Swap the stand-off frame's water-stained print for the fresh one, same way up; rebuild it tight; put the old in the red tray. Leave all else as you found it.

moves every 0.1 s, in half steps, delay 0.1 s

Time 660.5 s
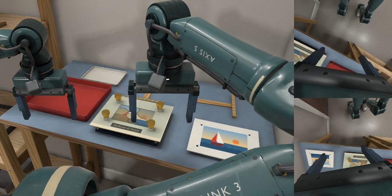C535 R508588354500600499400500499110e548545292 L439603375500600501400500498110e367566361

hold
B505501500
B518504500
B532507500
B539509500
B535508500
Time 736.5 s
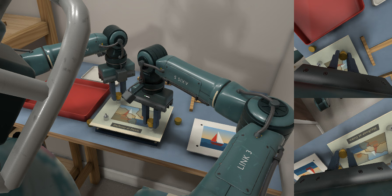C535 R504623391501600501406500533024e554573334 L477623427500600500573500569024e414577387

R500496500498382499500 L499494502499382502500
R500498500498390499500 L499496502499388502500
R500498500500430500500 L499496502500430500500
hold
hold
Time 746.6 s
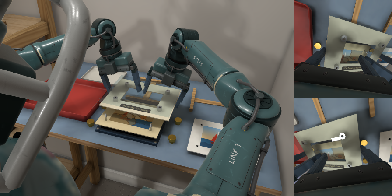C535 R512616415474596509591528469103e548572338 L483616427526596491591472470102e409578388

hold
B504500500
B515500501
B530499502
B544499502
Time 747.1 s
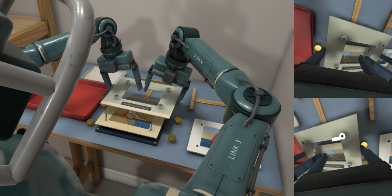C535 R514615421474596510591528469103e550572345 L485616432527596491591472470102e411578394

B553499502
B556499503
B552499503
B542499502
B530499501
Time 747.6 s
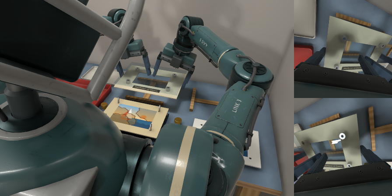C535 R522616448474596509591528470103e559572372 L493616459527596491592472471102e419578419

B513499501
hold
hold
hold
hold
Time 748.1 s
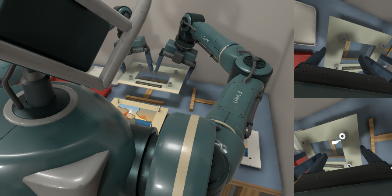C535 R523616451474596509591528470103e560572375 L494616462527596491592472471102e420578422

hold
hold
R489508502 L510508495
R489522502 L512522496
R488536504 L512536496
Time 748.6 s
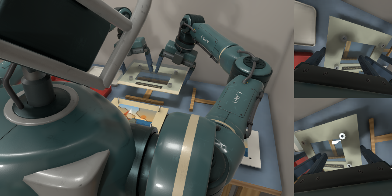C535 R523617451474596509591528470103e560572375 L494618462527596491592472471102e420578422

R488544504 L510544495
R488546504 L509544497
R489542502 L510540495
R489530502 L512530496
R489520502 L510520495
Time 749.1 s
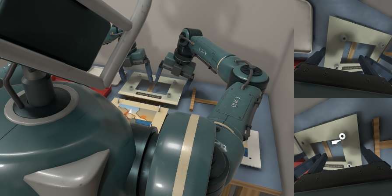C535 R523630452473596509591528470103e561578375 L494630463527596491592472471102e419585422

R489510502 L510510495
R489506502 L511506493
hold
L513502494
hold
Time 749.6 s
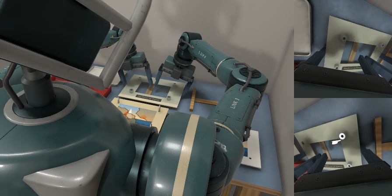C535 R523632452474596509591528470103e560579375 L494632463527596492592472471102e419585422

hold
R497502497 L501502498
R506502494 L493500502
R511500493 L489500502
R511492498 L491494503
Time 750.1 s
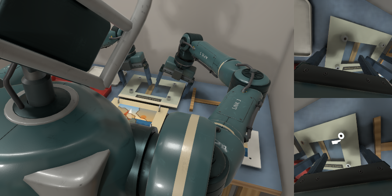C535 R524632451472596510591529471102e562580374 L493632463528596491591471471101e418586422

R504478499 L495478503
R502464501 L497462501
R501456498 L500456500
R501456498498500499471 L500458500500500500471
R502466501498500493500 L498466499502500507500
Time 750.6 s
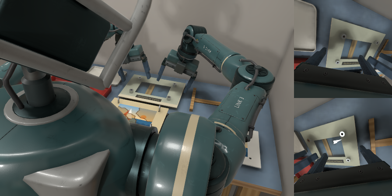C535 R525623451472596509591530471097e562575374 L492623463529595491591470471098e417582423

R503474503496500486500 L494474498504500514500
R505480504493500483500 L495480496505500516500
R505480504495500484500 L497482497505500516500
R502488501497500491500 L496488499504500512500
R502496501
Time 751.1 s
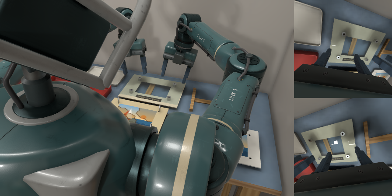C535 R526617451484599506594517470073e557570377 L491617463516599495594483470072e422576422

hold
hold
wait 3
R498500499
hold
hold
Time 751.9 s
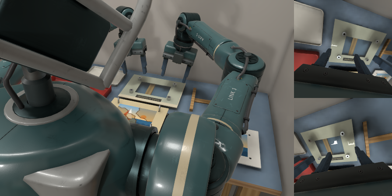C535 R526617451484599505594517470073e557570377 L491617463516599495594484470072e422576422

hold
B497500505
B490501518
R499498497501500498500 B481502535
B473502550
L498498499 B468502559
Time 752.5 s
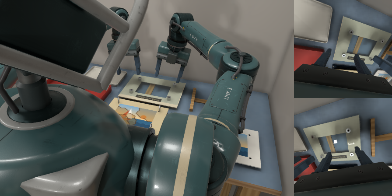C535 R514617451484599504596517477073e548570379 L478618459516599496596484477072e409576411

B468502559
R502500501 B472502552
B480502538
B490501520
hold
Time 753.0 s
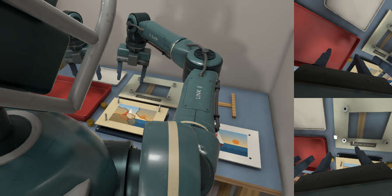C535 R482617444484599502599516495073e532570381 L445617446517599500598483495072e389576389

hold
hold
hold
hold
hold
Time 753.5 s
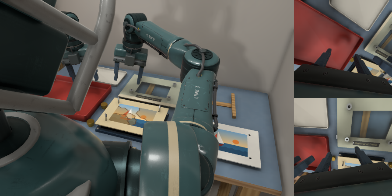C535 R483617445484599501599516495073e532570381 L446617447516599499599484495072e390576390

R508498488500504500500 L508498490500504500500
R518496472500510500500 L518496479500510500500
R531494451500512500500 L534494463500512500500
R541496434500512500500 L545494448500512500500
R550496422500512500500 L552496439500512500500
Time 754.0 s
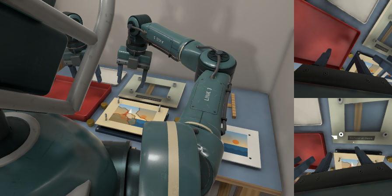C535 R489616435484599503598516487073e546569375 L452616439516599498598484487072e389576390

R551498418499510502500 L555498436500512500500
R552500416497510501500 L558500435498512499500
R552502416497512501500 L555502436498510499500
R549502417498512499500 L552504439500510500500
R546504425498510499500 L548504445500512500500
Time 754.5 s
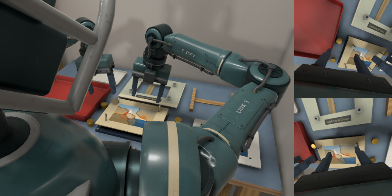C535 R503616412484599505596516477073e567570360 L467617421516599497596484477072e393577390

R536506444497510501500 L536504457498512499500
R522506465497510501500 L524504472498510499500
R510504482498506499500 L511504487500506500500
hold
hold
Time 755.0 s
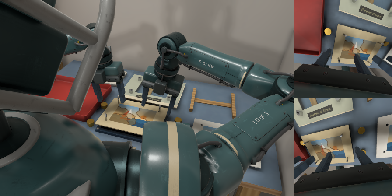C535 R508617403485599506594517470073e574571352 L473617415515599495594484470072e396578390

R500500500500500500500
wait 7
R499500502
hold
hold
R502500501
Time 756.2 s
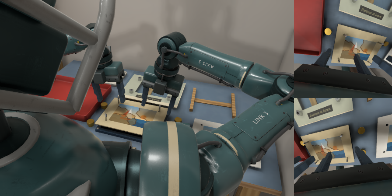C535 R509617403485599506594516470073e574571352 L473618415515599495594484470072e396578390

hold
R500504500 L500502500
R497520497 L499520502
R493540496 L501540504
R492548497 L503550503
R492546499e496510505 L504546499
R491530501 L507530498
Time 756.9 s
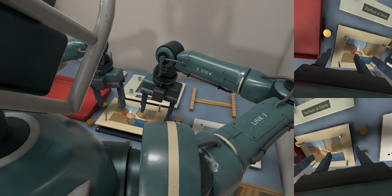C535 R507626403485599506594516470073e574575353 L473626415515599495594484470072e396582390

R489514502 L509514497
R491504503 L511504498
R492500504 L509500497
hold
R493500502
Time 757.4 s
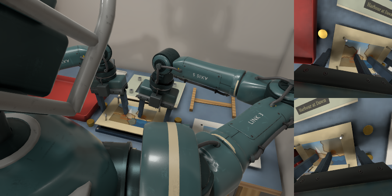C535 R506629403485599505594515470074e573575354 L475629415515599495594484470072e398583390

R493500502501500503500
hold
R493498502
R491494503 L508492496
R488486504 L510486495
R488474504 L512474496
R489466502 L510466495
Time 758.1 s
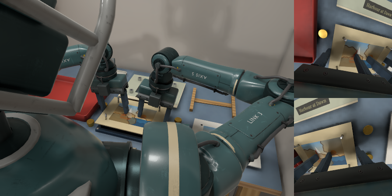C535 R505628403486599505594515469074e572574354 L475628415514599495594485471073e398582390

R487462502 L510464495499502496500
R487464502 L510466495
R489470502 L510472495
R489478502 L510480495
L513488494
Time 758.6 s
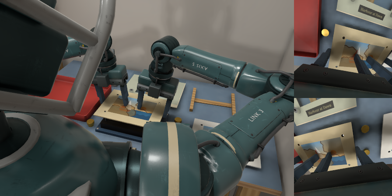C535 R505619403486599505594515469074e572571355 L475619415514599496594485470073e399578390

hold
hold
R489496502
L510498495
R478496508 L497498501
R465496516 L482498509
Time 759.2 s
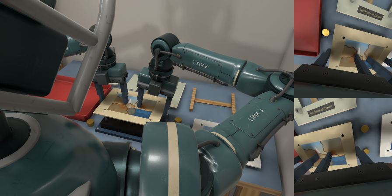C535 R504619404486599505594515469074e571571355 L474618416514599496594486470073e398578390

R444498530 L461498521
R426498538 L443498531
R414498543 L433498536
R411496546 L430498540
R408496547e423488552 L427498541
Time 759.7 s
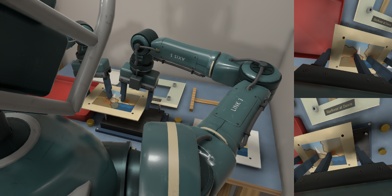C535 R489619412486599505594515470074e561570366 L459618424514599496594485470073e389578390

R408496547e421490547 L427500541
R408496547 L428498539
R409498545 L428498539
R409500545 L427500541
R411502544 L430504540
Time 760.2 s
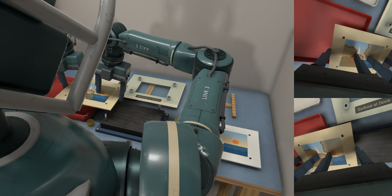C535 R465619426486599504594514470074e534569380 L435619437514599495594485470073e375578387

R416506543 L435508537
R419510540 L437512536
R424512538503500503500 L442514533
R430512533 L450514530
R445510526 L463510521
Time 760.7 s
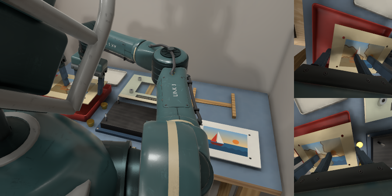C535 R446622436486599504594514469074e510571384 L416622447515599495594485470073e371579385

R460506518 L479506512
R476500509 L496502505
hold
hold
R491498501
hold
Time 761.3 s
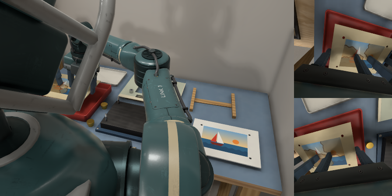C535 R442623438486599505594515469074e504572383 L412623449514599496594485470073e370579385

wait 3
R494504500 L512506496499500497500
R496512499501496503500 L515514494
R496524499 L515526494499498496500
R496534501 L513534494
R494536500501498504500 L513536494
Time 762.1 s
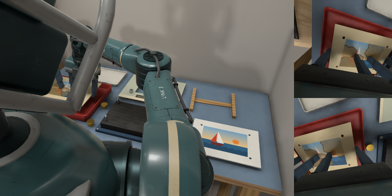C535 R443628438486599505595514471074e505574383 L413628449515599496595485472073e370581385

R492532499 L512534496
R492524499 L509524497
R491514501 L509514497
hold
hold
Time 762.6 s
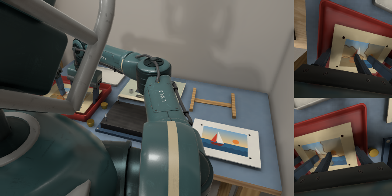C535 R443634438486599505595515471074e505577384 L413634448515599496595485472073e369584384

hold
R497498497 L505502497
R501498496 L500500500
R503496497 L497500501
R504492499 L497496501
R504476499 L496478501
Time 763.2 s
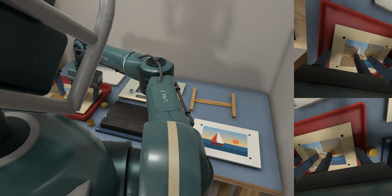C535 R444634437485599505595516472073e508577384 L413634449516599496594484472072e369584384

R503460499 L497458501
R501450498 L500450500
R503452499500498500500 L503452499500498500500
R514466503500492500500 L515464499500492500500
R531478502500486500503 L531478496500484500500
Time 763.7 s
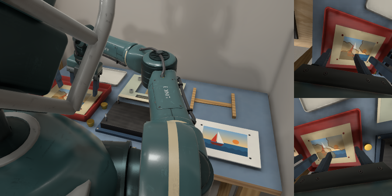C535 R444624437484599505595516472073e508572384 L412624449516599496595483472072e369580385

R558478505500482500500 L558478490500482500500
R580472508499480497504 L579472485501482498500
R596476509498480499500 L595476481501480498500
R604486510498480499505 L601486481501480498500
R606494511500482500500 L603494482499482497500
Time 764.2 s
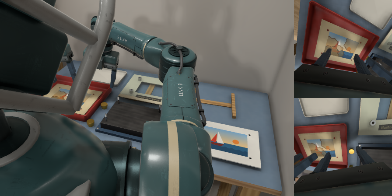C535 R462617439484599503598516488080e521569383 L429617445518598499598482488072e375577387

R606498511500482500505 L604498480499482497500
R606500511498482499500 L604500478501480498500
R607500509498480499500 L606500479501480498500
R607500509500480500500 L606500481501482498500
R606500511501482498500 L603498482499482497500
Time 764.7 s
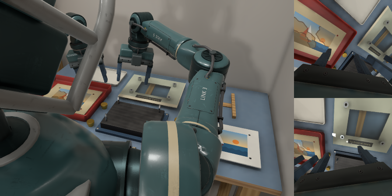C535 R493616442484599499598516508090e542570377 L461616439519598503598481508072e396576390

R604498510499482497500 L599496481499482496500
R594496509498480499500 L591496482501480496500
R570496507500480500500 L570496488501480498500
R547496505500482500500 L547496493501482498500
R523498501500490500500 L520498496501490498500
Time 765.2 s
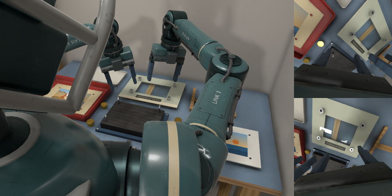C535 R517615444484599496595516526090e547570375 L484615435521598506594479526072e413574388

hold
hold
hold
B500500499
B500501493
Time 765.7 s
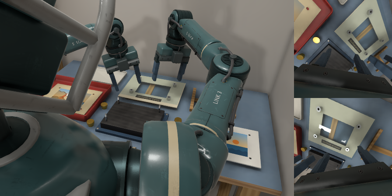C535 R519615444484599496595516528090e547570375 L486615435521598507593478528072e413574388

B499503481
L503500499 B498506468
B497508456
B497510445
B497511436
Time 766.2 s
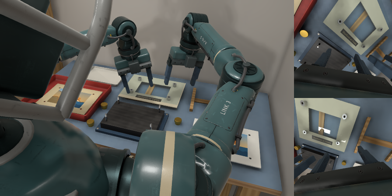C535 R535615434484599498597516516090e554570361 L500615428522598504596478515072e423574392

B496513429
B496513427
B496513426
L499500502 B496513427
B496513431
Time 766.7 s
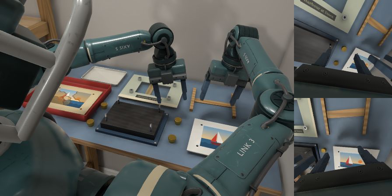C535 R560615408484599502598516491090e559570336 L525615411522598498597478491072e439574395

B496511437
B497509446
B498508457
B498506469
B499503483
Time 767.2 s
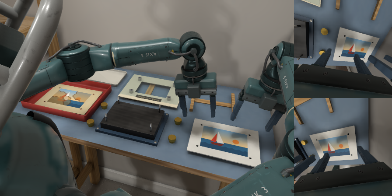C535 R575615382485599506594516470090e559570308 L542615393521598494593478470072e456574395

hold
hold
hold
hold
hold
hold
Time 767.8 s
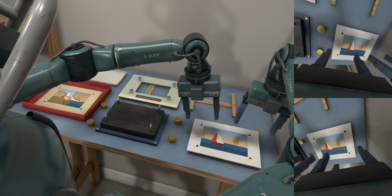C535 R576615381485599506594516469090e559570307 L543615392521598493593478469072e457574395

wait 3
R499518502 L502518501
R497540501 L501538503
R497560503 L503560505
R494570504500498500500 L504570506
R494562504 L506560502
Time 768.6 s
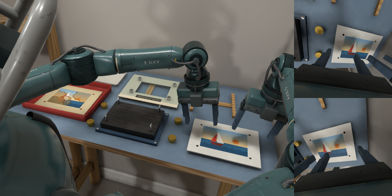C535 R575625381485599506594516469090e560576307 L543625392521598493593478470072e457580395

R494544504 L506542500
R491522503 L509522499
R489508502 L509508497
R491502501 L509502497
R493502502 L508500496
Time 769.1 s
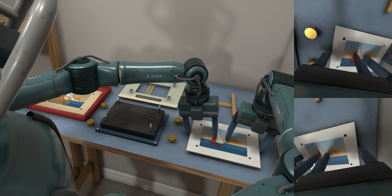C535 R573633382485599506594516470090e560579307 L545633392521598494593478470072e459583392

hold
R492500504
hold
hold
R492492504 L508492496
R490482505 L506482496
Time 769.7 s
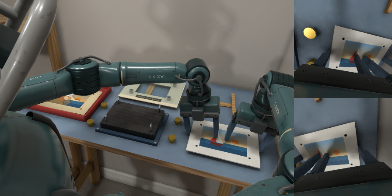C535 R573633382486599505594515469090e560579307 L546633392520598494593479470072e460583392

R481468506 L498466499
R469456511 L487454502
R452450518 L468448508
R435450523 L451448513
R421456526 L439454517
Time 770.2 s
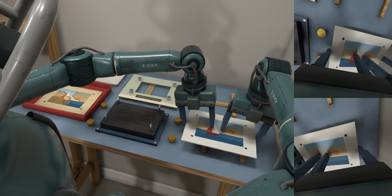C535 R565622384486599505594515469091e559574308 L538622395520598494593479470073e452578399

R416464529 L433464517
R409478531 L426476519
R405490531 L423488521
R405496531 L421496522
R405496531 L421496522
